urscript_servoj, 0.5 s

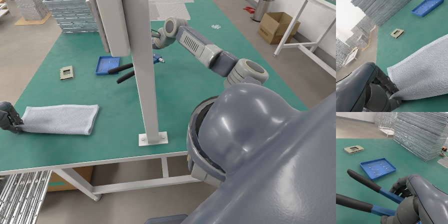R joints 75 78 -74 62 92 -56 0, 581 -507 73, 17 31 -94, 97 -24 9, 51, tips 16 14 124, 21 80 125, 4 79 125, -13 79 121, -28 85 110. L joints -12 65 -2 40 22 -65 -28, 716 -9 26, 10 -8 -99, -77 62 -13, 4, tips 16 -26 125, 21 -45 124, 4 -45 125, -13 -47 122, -28 -49 109. Torso joints 399. Camera 82 -63 506, 40 -51 -76, -79 -62 0
servoj([1.3009, 1.3675, -1.2891, 1.0895, 1.6099, -0.9805, -0.0056]) # right
rq_move(119) # right
set_thumb([0.016, 0.014, 0.124]) # right
set_index([0.021, 0.080, 0.125]) # right
set_middle([0.004, 0.079, 0.125]) # right
set_ring([-0.013, 0.079, 0.121]) # right
set_little([-0.028, 0.085, 0.110]) # right
servoj([-0.2019, 1.1275, -0.0430, 0.7020, 0.3861, -1.1270, -0.4822]) # left
rq_move(243) # left
set_thumb([0.016, -0.026, 0.125]) # left
set_index([0.021, -0.045, 0.124]) # left
set_middle([0.004, -0.045, 0.125]) # left
set_ring([-0.013, -0.047, 0.122]) # left
set_little([-0.028, -0.049, 0.109]) # left
set_torso([0.399])

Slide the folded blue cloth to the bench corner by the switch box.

servoj([1.2833, 1.3697, -1.2977, 1.1210, 1.5836, -0.9696, 0.0487]) # right
rq_move(158) # right
set_thumb([0.018, 0.045, 0.116]) # right
set_index([0.020, 0.063, 0.122]) # right
set_middle([0.004, 0.070, 0.123]) # right
set_ring([-0.012, 0.074, 0.121]) # right
servoj([-0.1964, 1.1218, -0.0433, 0.7112, 0.3830, -1.1294, -0.4809]) # left
rq_move(255) # left
set_thumb([0.015, -0.032, 0.123]) # left
set_index([0.021, -0.049, 0.125]) # left
set_middle([0.004, -0.050, 0.125]) # left
set_ring([-0.013, -0.052, 0.122]) # left
set_little([-0.028, -0.052, 0.109]) # left
